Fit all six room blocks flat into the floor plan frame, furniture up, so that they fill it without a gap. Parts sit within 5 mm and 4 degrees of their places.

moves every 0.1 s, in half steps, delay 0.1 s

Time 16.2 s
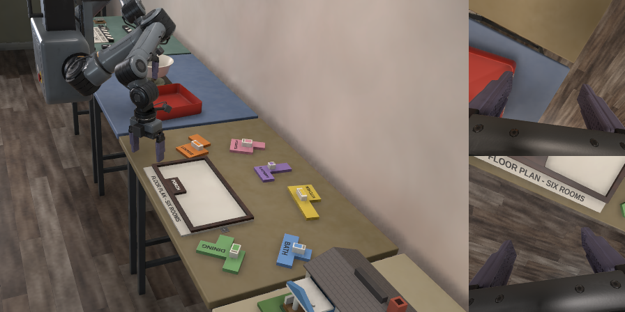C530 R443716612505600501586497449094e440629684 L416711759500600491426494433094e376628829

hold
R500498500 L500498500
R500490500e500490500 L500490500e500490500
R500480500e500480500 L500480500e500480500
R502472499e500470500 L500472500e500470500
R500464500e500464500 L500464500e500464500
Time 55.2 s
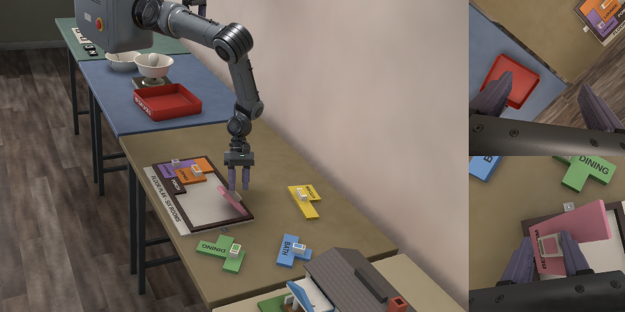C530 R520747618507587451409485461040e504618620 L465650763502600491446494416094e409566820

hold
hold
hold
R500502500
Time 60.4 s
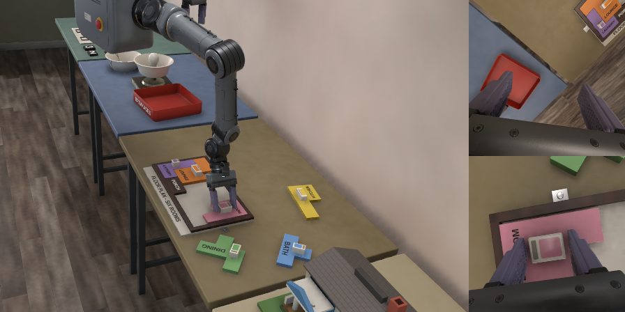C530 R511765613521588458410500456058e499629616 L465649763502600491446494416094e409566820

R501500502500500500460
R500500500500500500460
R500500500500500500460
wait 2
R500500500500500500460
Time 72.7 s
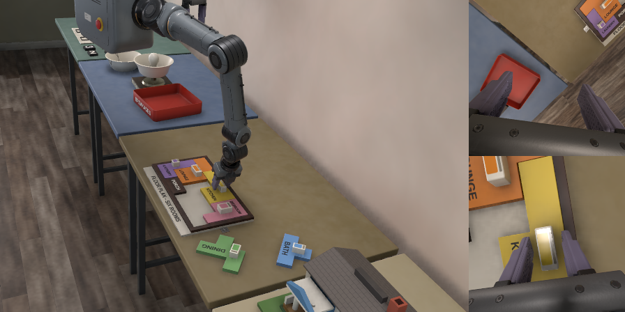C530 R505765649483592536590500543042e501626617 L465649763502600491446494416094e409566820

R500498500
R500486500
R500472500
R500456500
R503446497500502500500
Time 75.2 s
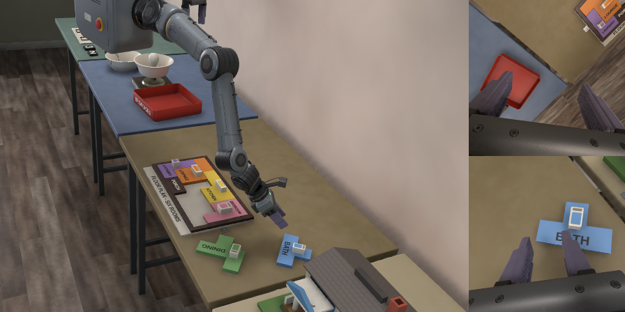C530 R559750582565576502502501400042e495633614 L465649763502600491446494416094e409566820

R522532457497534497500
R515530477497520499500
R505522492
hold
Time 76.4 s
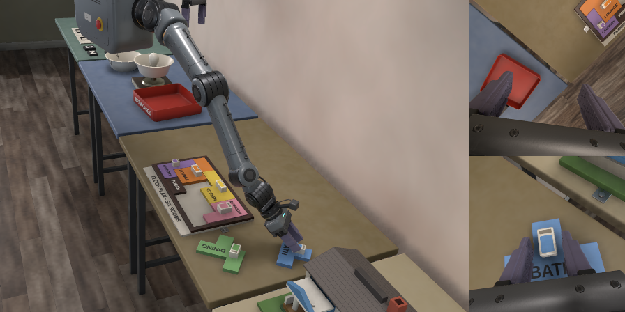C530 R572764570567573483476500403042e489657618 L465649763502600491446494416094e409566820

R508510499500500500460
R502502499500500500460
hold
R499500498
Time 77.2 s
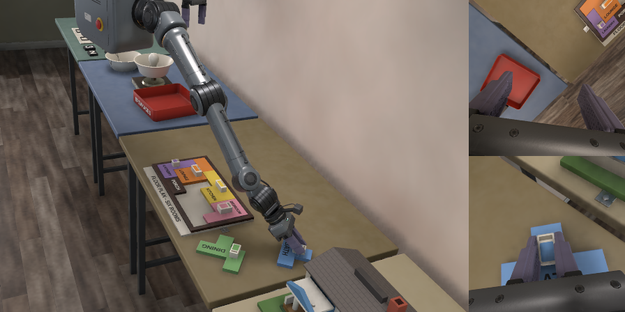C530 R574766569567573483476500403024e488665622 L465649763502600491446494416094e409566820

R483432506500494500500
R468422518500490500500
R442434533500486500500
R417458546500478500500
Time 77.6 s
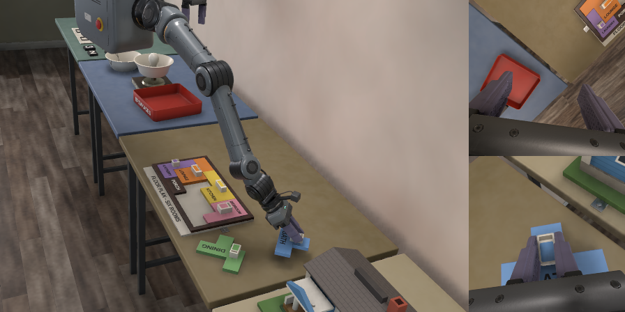C530 R569753572567573485479500402024e494641614 L465649763502600491446494416094e409566820

R397480556503474501500
R390492559503472501500
R392498560500472500500
R390502561500472500500
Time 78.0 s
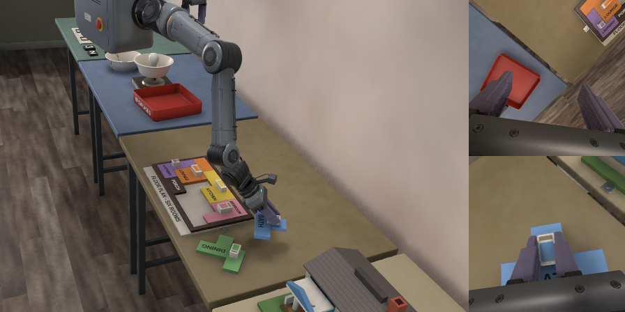C530 R549747583568573498497500400024e497628614 L465649763502600491446494416094e409566820

R390500561502472499500
R390500559502472499500
R390502559501470497500
R388502560501470497500
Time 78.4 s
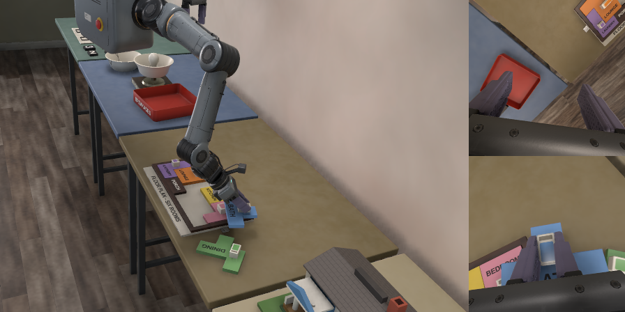C530 R525747596567573511517500401024e495629612 L465649763502600491446494416094e409566820

R392506558500472500500
R399514555500476500500
R419530546502480499500
R441546531502484499500
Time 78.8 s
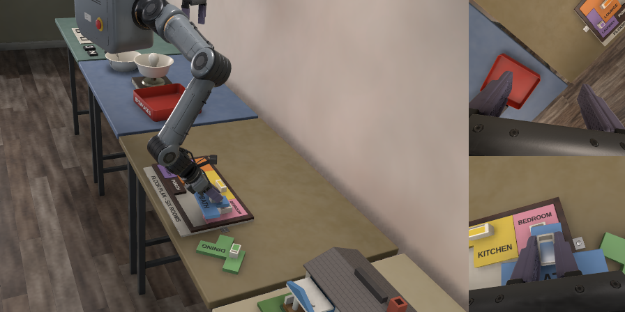C530 R501749609564573524536499407024e489635609 L465649763502600491446494416094e409566820

R466548517500490500500
R486540508
R497526503
hold
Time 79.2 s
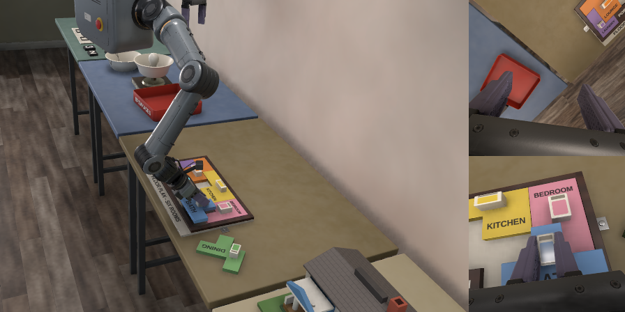C530 R492758613562573530544500410024e481645607 L465649763502600491446494416094e409566820

hold
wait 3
R500500500
R501500502
R501504502
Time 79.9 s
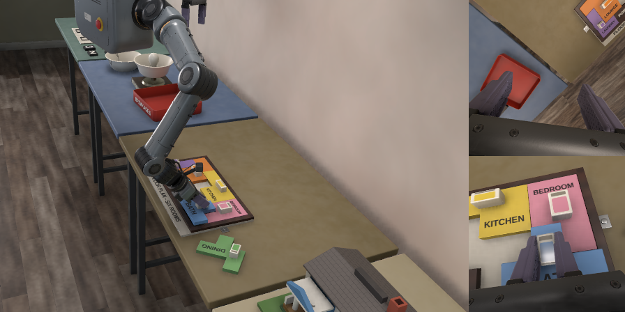C530 R492760613562573530544500410024e481645607 L465649763502600491446494416094e409566820

R500508500
R500510500
R500508500
R500508500
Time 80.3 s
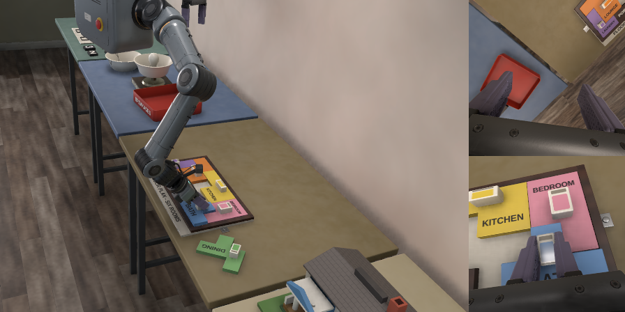C530 R492761614562573530544500410024e480646607 L465649763502600491446494416094e409566820

R502508499
R500508500
R500508500
hold
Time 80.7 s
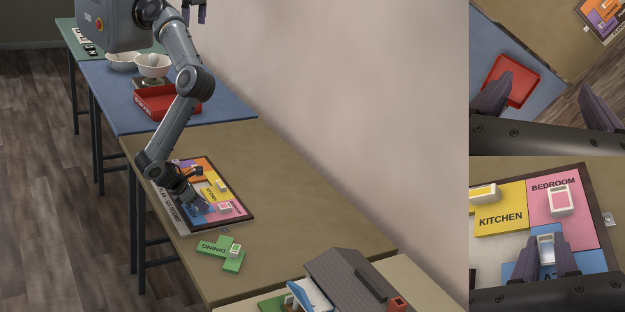C530 R492763614562573530544500410024e479648607 L465649763502600491446494416094e409566820

hold
R500500500499500503521
hold
R500500500500500500500
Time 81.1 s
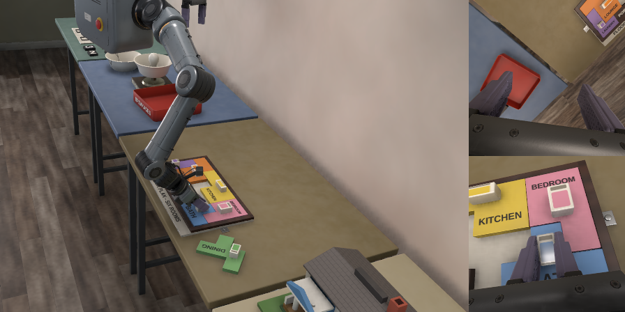C530 R493763614561573530544500410024e479648607 L465649763502600491446494416094e409566820

hold
hold
R500492500
R500480500
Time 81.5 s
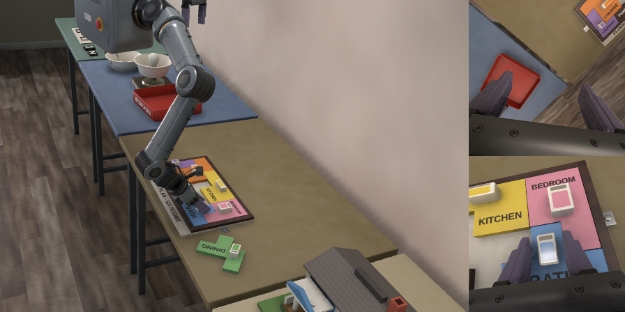C530 R493763614562573530544500410045e479648607 L465649763502600491446494416094e409566820

R500462500
R502446499
R508450488501512502500
R520466473499532503500
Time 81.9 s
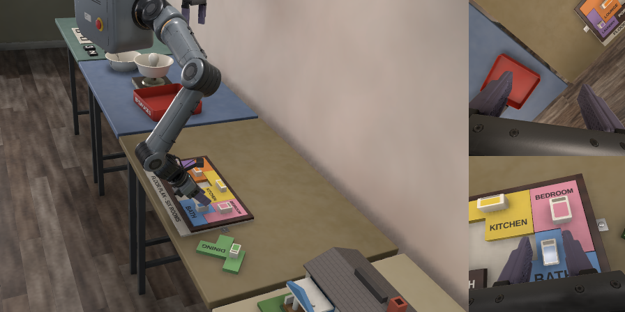C530 R493754613562573529542500409045e483642607 L465649763502600491446494416094e409566820

R528480460498550505500
R532490449498562507500
R535496446500566506500
R533500447501566508500
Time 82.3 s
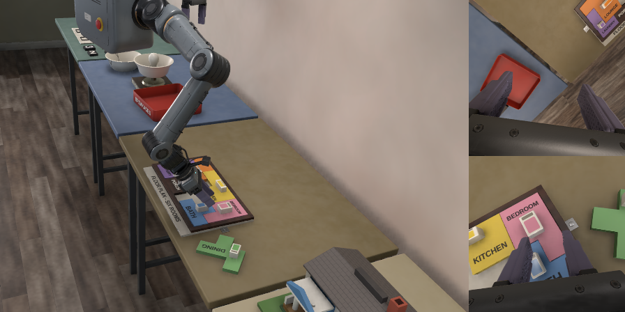C530 R499750604565576503504500400045e489635609 L465649763502600491446494416094e409566820

R531502447501568508500
R531502447501568508500
R530502448503568507500
R530500448503568507500
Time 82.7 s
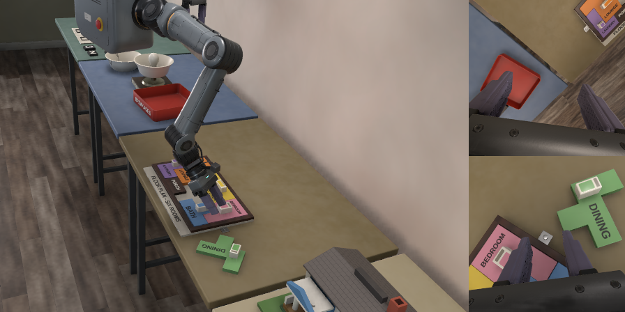C530 R506751592554580473454501411045e497626614 L465649763502600491446494416094e409566820

R528500449505566509500
R528500449505568509500
R526500450505570507500
R525500452506570504500
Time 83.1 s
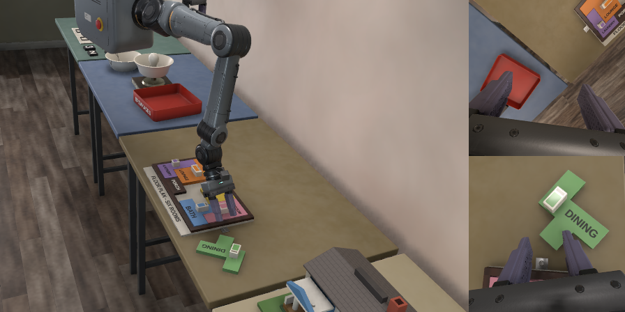C530 R512751581531583454417501445045e503616619 L465649763502600491446494416094e409566820

R525502452506568504500
R524504455508568503500
R523508459508564503500
R521514464507558502500
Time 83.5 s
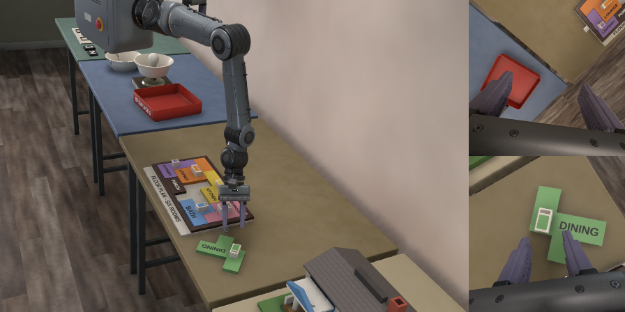C530 R518751571504586450400501493045e502617618 L465649763502600491446494416094e409566820

R516520475504546500500
R511522483504530499500
R505518492502516499500
hold
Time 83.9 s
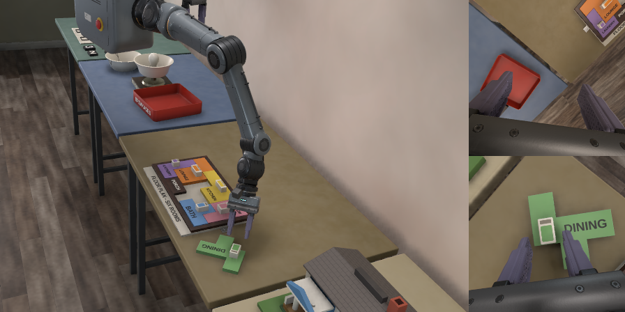C530 R521755566489588454403500523045e500626616 L465649763502600491446494416094e409566820

hold
hold
R499502498
R499514492
R497528486
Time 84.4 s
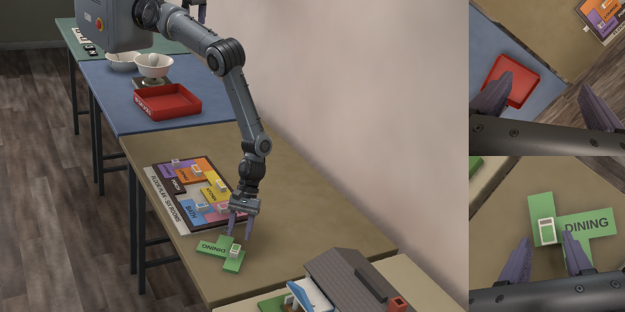C530 R521756566489588454403500524045e500628616 L465649763502600491446494416094e409566820

R495540481
R494542479
R496534482
R498524488500500500460
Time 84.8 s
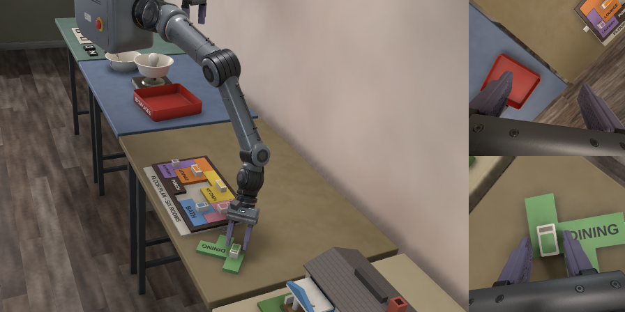C530 R520764561489588454403500524045e497638616 L465649763502600491446494416094e409566820

R500512494500500500460
R499504498500500500460
hold
R500498500500500500471
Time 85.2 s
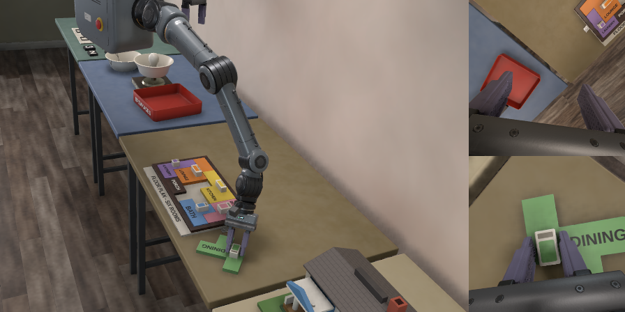C530 R520767560488588454403500524029e495642616 L465649763502600491446494416094e409566820

hold
R500496500
R501478502500498500500
R500454504500494500500
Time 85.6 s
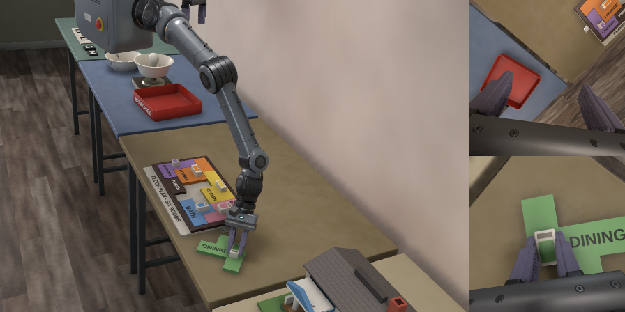C530 R520767560489588454403500524026e495642616 L465649763502600491446494416094e409566820

R495428515500486500500
R486418531500476500500
R478436549500462500500
R470464563501452502500
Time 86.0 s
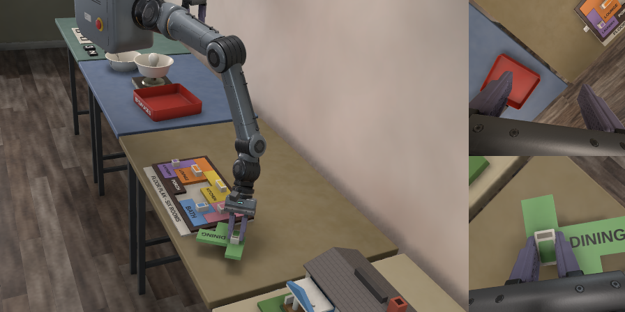C530 R519753564494588453401501513026e501622617 L465649763502600491446494416094e409566820

R466486568501448502500
R469496570500446500500
R469500570500446500500
R469500570500446500500
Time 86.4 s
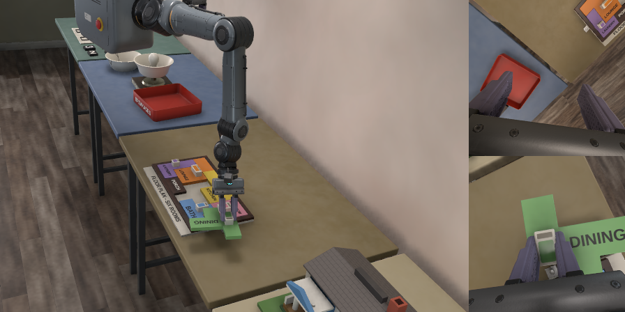C530 R512748578512588454403500474026e504611621 L465649763502600491446494416094e409566820

R471500571500446500500
R470502573503446501500
R467502572503448501500
R467500572500446500500
